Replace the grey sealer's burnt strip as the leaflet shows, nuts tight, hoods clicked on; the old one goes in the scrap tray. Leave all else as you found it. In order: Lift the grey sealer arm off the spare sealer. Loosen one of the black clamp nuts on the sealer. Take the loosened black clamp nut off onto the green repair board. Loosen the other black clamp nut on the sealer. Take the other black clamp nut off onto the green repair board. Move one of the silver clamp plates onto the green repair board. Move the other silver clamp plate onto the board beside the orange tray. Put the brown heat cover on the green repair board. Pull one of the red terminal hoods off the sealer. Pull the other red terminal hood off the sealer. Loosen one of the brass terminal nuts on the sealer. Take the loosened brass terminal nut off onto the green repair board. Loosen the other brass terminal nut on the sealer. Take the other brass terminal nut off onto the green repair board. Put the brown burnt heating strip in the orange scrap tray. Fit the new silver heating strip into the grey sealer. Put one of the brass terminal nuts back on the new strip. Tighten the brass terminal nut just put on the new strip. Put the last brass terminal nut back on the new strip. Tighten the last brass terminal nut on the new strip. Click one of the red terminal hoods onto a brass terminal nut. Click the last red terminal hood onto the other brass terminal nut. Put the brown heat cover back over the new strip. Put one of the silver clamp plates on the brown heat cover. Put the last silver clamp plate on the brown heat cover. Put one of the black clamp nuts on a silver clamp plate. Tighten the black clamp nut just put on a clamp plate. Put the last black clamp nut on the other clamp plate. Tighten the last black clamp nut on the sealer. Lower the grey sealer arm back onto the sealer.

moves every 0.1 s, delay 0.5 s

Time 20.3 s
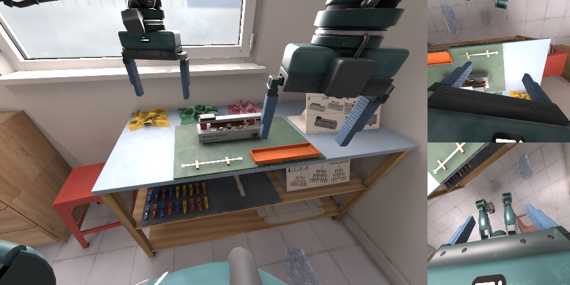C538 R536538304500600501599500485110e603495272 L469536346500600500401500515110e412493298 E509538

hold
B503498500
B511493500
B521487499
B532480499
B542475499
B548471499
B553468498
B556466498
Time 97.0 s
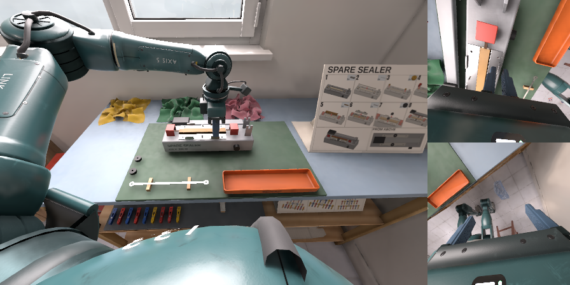C545 R605536280500600501595500469110e630515218 L502586349500600501503501400014e430519329 E518545

L500509500
L500506500
hold
hold
L500500500500500500486
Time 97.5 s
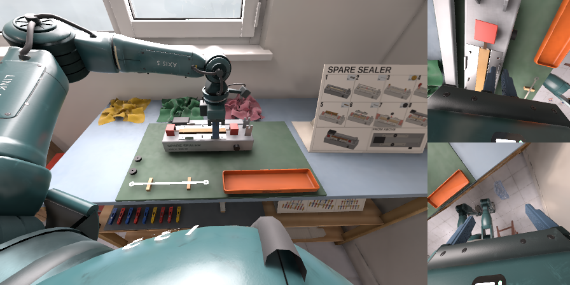C545 R605536280500600501595500469110e630515218 L502588350500600501503501400014e430520330 E518545

hold
hold
hold
hold
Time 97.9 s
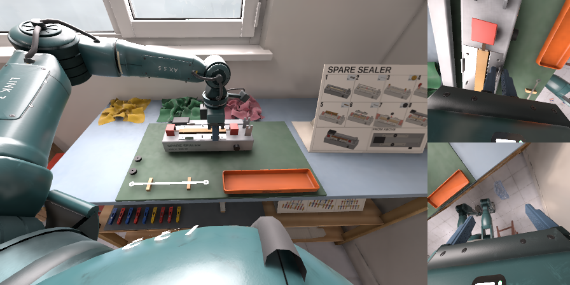C545 R605536280500600501595500469110e630515218 L502591349500600501502501400014e430521330 E518545

hold
L500498500
L500495500
L500490500
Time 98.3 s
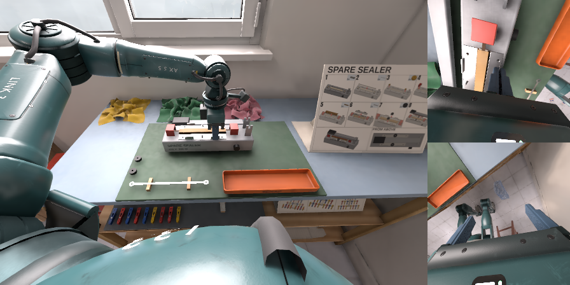C545 R605536280500600501595500469110e630515218 L502591349500600501502501400002e430521330 E518545

L498487499e499490497
L492485494
L484487486
L473492477
L464500471
L462514470
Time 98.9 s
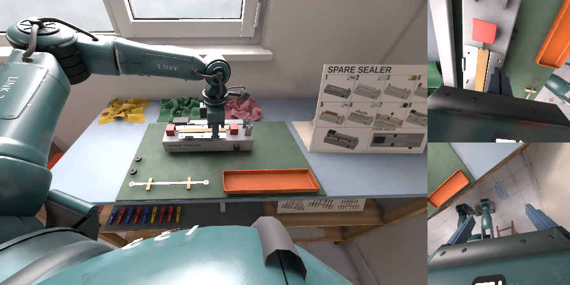C545 R605536280500600501595500469110e630515218 L502589349500600501502501400002e430520330 E518545

L464528472
L470538476
L475541480
L484535487e489513496
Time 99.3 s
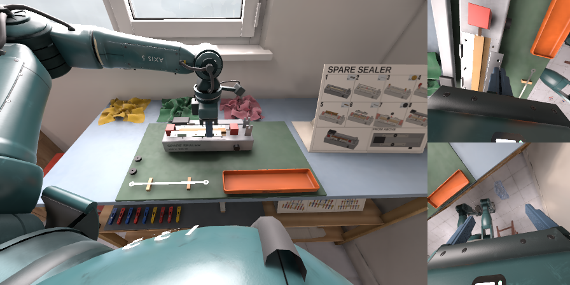C545 R605536280500600501595500469110e630515218 L496583344501600501502501400002e422517326 E518545

L491527492
L496516497
L499508499
hold
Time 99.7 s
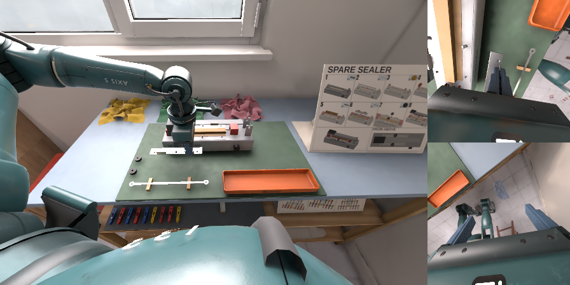C545 R605536280500600501595500469110e630515218 L481594332501600501502501400002e407522321 E518545

hold
L500501500499500500500
hold
hold
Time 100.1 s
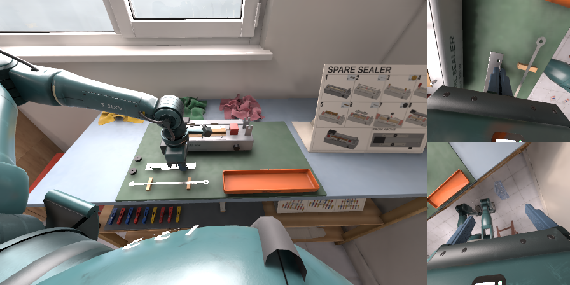C545 R605536280500600501595500469110e630515218 L476605328500600501502501400002e404527320 E518545

L500501500500500500512
hold
hold
hold
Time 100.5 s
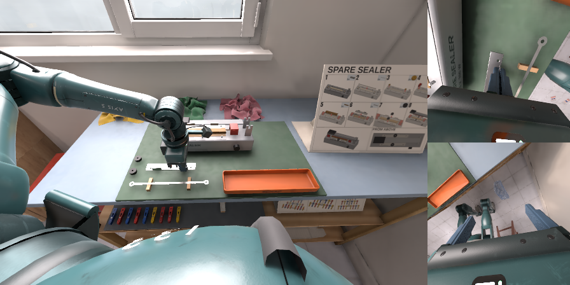C545 R605536280500600501595500469110e630515218 L476606329500600501502501400002e404527320 E518545

hold
L501495501
L502489503
L506478509
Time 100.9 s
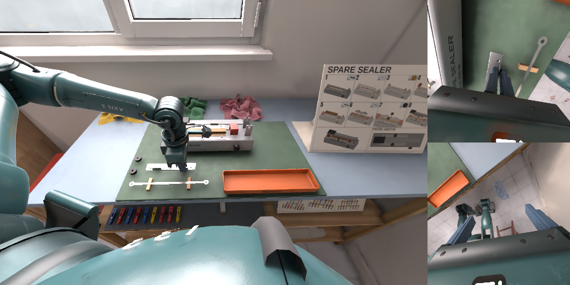C545 R605536280500600501595500469110e630515218 L476606329500600500502500400014e404527320 E518545

L511468517
L517461526
L521462532e522480508
L525471538
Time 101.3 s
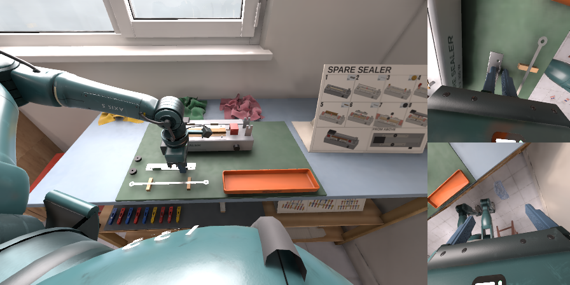C545 R605536280500600501595500469110e630515218 L476605329500600500502500400014e404527320 E518545

L528481543
L531491547
L531498548
L527502543
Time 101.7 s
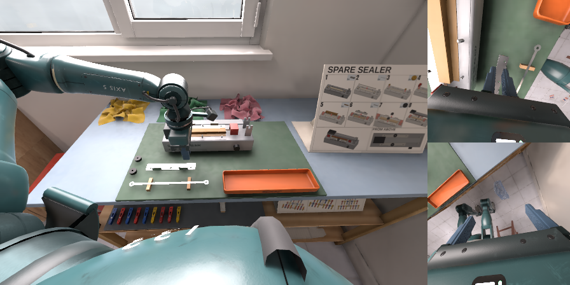C545 R605536280500600501595500469110e630515218 L480593335500600500502500400014e407523321 E518545

L521504534
L513504521
L506504510
hold
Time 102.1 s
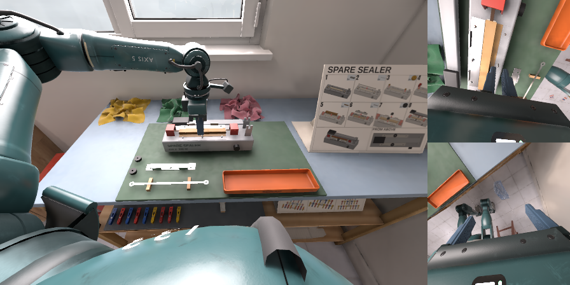C545 R605536280500600501595500469110e630515218 L492584353500600500502500400014e422518327 E518545

hold
L500500500
hold
hold
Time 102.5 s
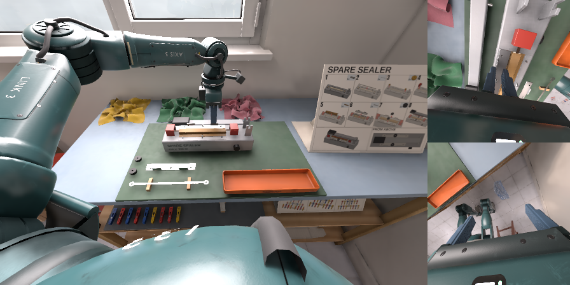C545 R605536280500600501595500469110e630515218 L501585367500600499502499400014e435521331 E518545

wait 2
L500503500
L500506500
L501510500
L501511500500499501500
L501510500
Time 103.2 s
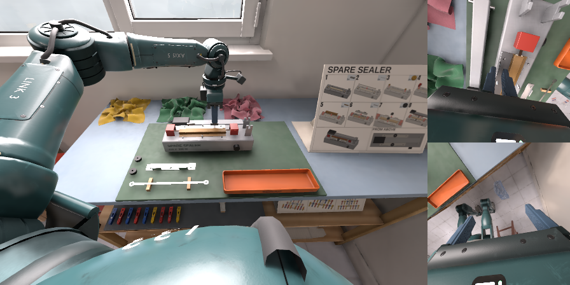C545 R605536280500600501595500469110e630515218 L502586368501600500502500400014e436522331 E518545

L500506500
hold
hold
L500500500501500500486
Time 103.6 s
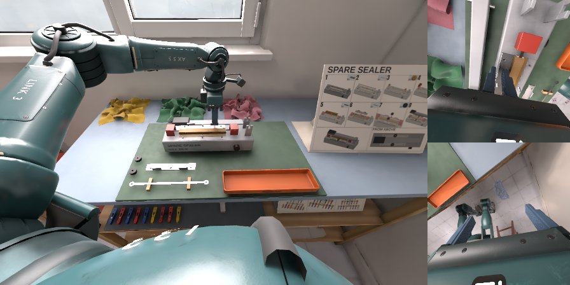C545 R605536280500600501595500469110e630515218 L502589368500600500502500400014e436523331 E518545

hold
hold
hold
hold
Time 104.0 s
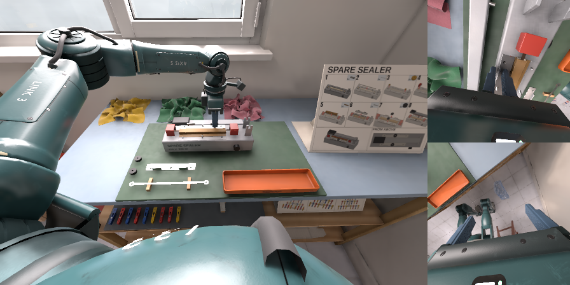C545 R605536280500600501595500469110e630515218 L502591368500600500503500400014e437524332 E518545

hold
L500498500
L500495500
L500490500
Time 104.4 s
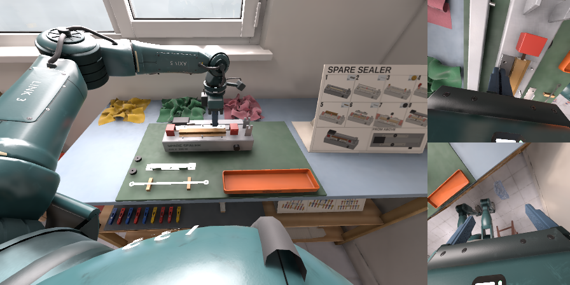C545 R605536280500600501595500469110e630515218 L502591368500600501503501400002e437524332 E518545

L501486499
L503483494e500489497
L507481487e501487497
L514483474e502487497
L520488463499500500500e505488497
L523500456
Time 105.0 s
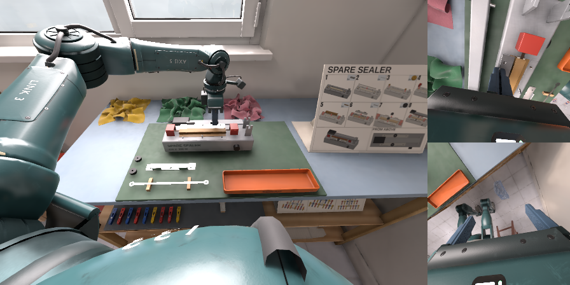C545 R605536280500600501595500469110e630515218 L502589368500600501503501400002e436523332 E518545

L523511456
L522525459
L519536463
L515541471
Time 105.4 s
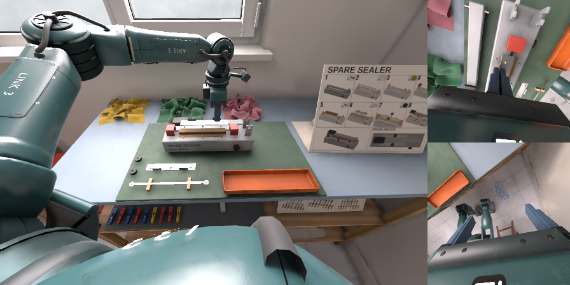C545 R605536280500600501595500469110e630515218 L505582362500600501503501400002e437518330 E518545

L512541478
L507535487
L503526494
L500515499
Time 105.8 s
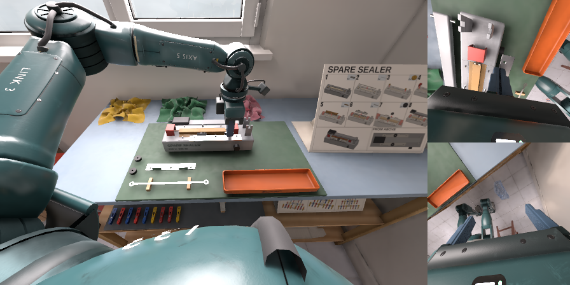C545 R605536280500600501595500469110e630515218 L515585344500600501503501400002e442517331 E518545

L500507500
L500502500e500498500
Le500498500
hold
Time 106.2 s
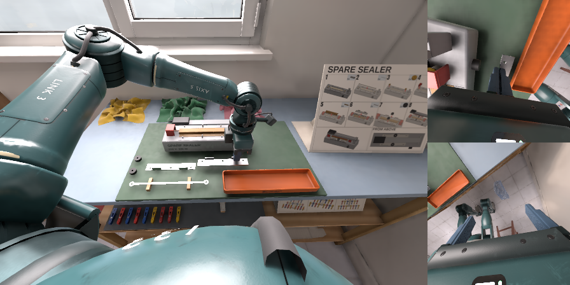C545 R605536280500600501595500469110e630515218 L520602334500600500503500400002e448524332 E518545

hold
L500500500
hold
hold
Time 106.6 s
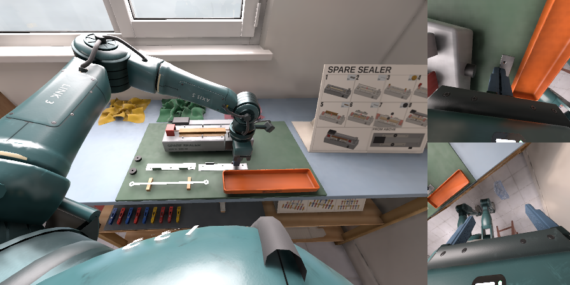C545 R605536280500600501595500469110e630515218 L520606334500600500503500400002e449526333 E518545

hold
L500500500500500500512
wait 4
L500497500
L500493500
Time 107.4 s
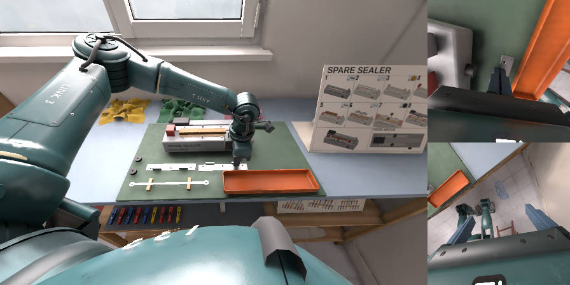C545 R605536280500600501595500469110e630515218 L520606334500600500503500400005e449526333 E518545

L499483501
L498473502500500500517
L494466506
L488464513
L479468522
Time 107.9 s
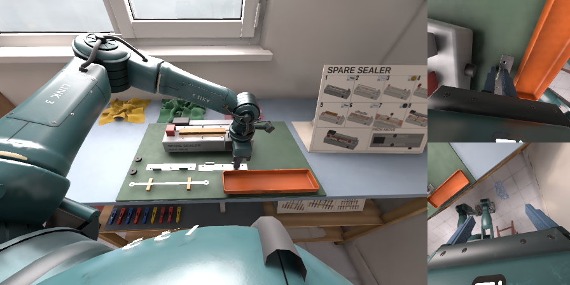C545 R605536280500600501595500469110e630515218 L520606333500600500503500400014e449526333 E518545

L471477529500500500500
L466487535
L464496537e473502496
L468502533e478503496
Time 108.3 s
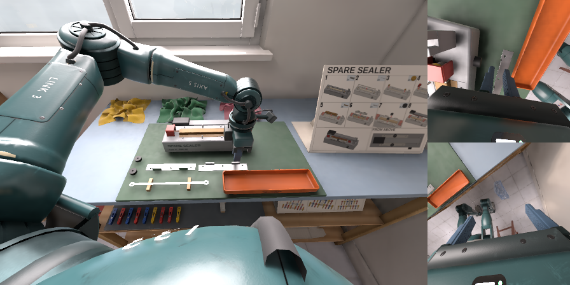C545 R605536280500600501595500469110e630515218 L519596335500600500503500400024e446521332 E518545

L474503527
L484503516
L492503508
hold
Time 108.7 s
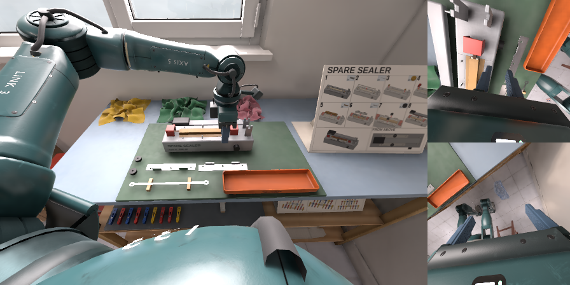C545 R605536280500600501595500469110e630515218 L508585347500600501503501400031e435518330 E518545

hold
hold
hold
hold
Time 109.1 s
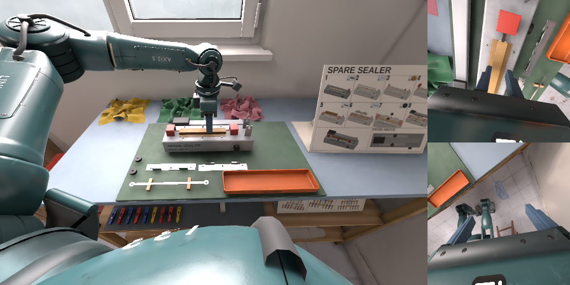C545 R605536280500600501595500469110e630515218 L497586358500600500503500400031e428520329 E518545

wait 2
L500503501
L500507501
L500510500
L500510500
L499508500
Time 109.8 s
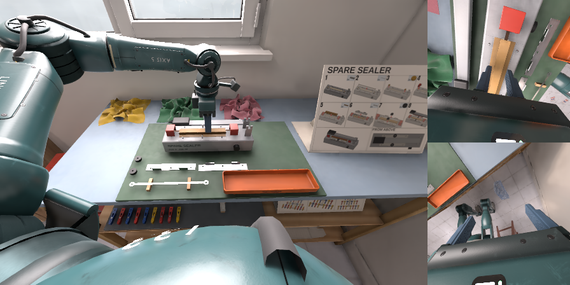C545 R605536280500600501595500469110e630515218 L496587358500600501503501400031e427520329 E518545

L499505500
L500503500
hold
hold
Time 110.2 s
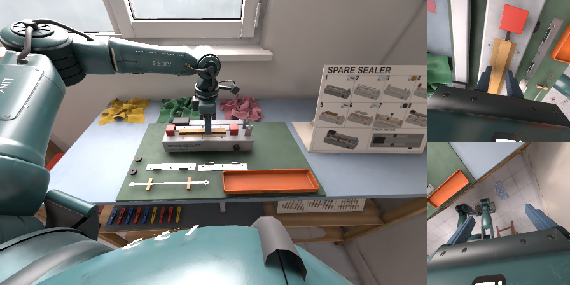C545 R605536280500600501595500469110e630515218 L496590358500600500503500400031e427521329 E518545

L500500500500500500469
hold
hold
hold
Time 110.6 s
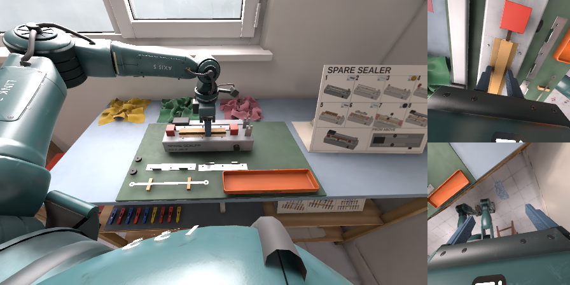C545 R605536280500600501595500469110e630515218 L496592359500600501503501400031e427522330 E518545

hold
hold
L500497500
L500495500
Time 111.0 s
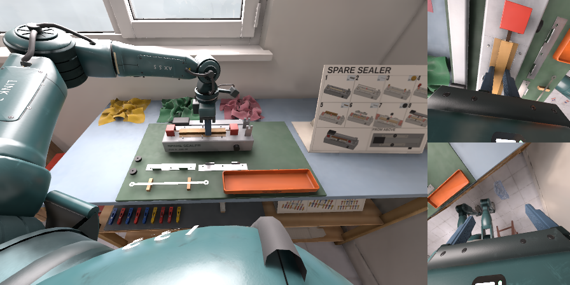C545 R605536280500600501595500469110e630515218 L496592359500600501503501400020e428522330 E518545

L500491500
L501487500
L505482499
L511479496
L522478492
L534479489
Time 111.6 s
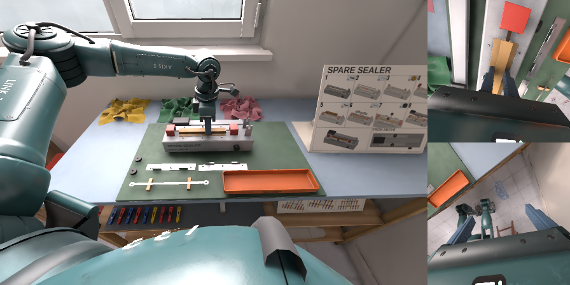C545 R605536280500600501595500469110e630515218 L496591359500600501503501400019e427522329 E518545

L544485485e538488503
L550493483e544491502
L553498482
L555500482
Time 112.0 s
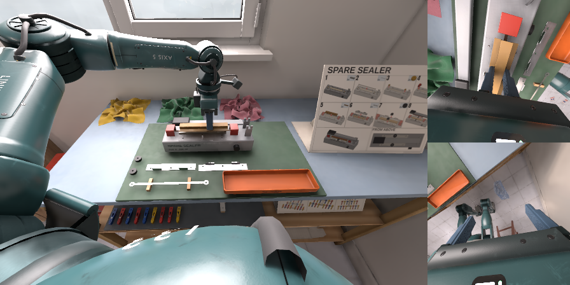C545 R605536280500600501595500469110e630515218 L498584358500600501503501400019e429519329 E518545

L553501482
L552504482
L548513484
L544523486
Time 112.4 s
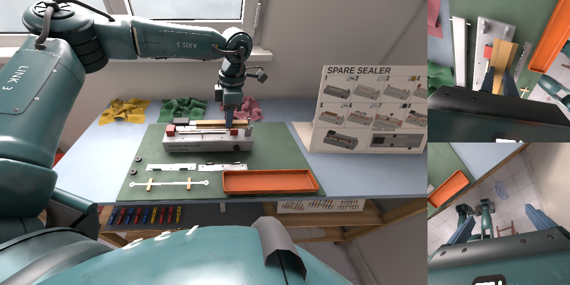C545 R605536280500600501595500469110e630515218 L515578352499600500503500400019e444515330 E518545

L538533488
L532540489
L523543492
L515540496
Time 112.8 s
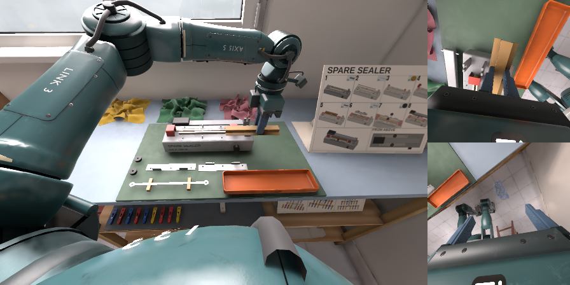C545 R605536280500600501595500469110e630515218 L538578344499600500503500400019e465516328 E518545

L507532499
L502524500
L500515500
L500507500
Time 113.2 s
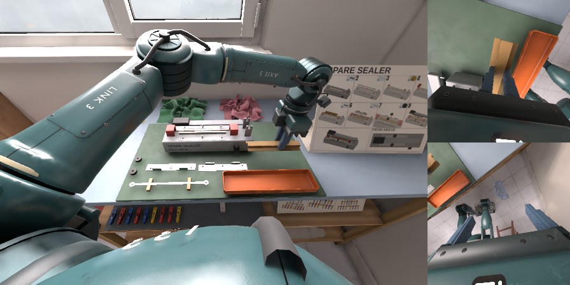C545 R605536280500600501595500469110e630515218 L555591338500600500503500400019e482525325 E518545

L500502500
hold
hold
L500501500500500500512
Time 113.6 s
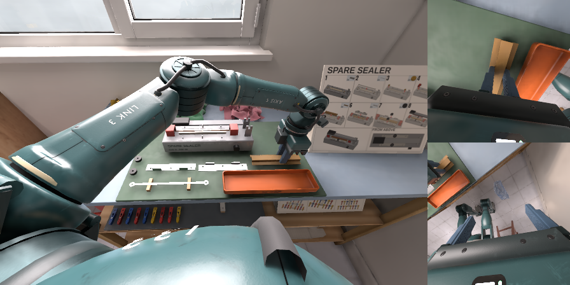C545 R605536280500600501595500469110e630515218 L559605337500600500503500400019e487533323 E518545

hold
hold
hold
L500497500
L500493500
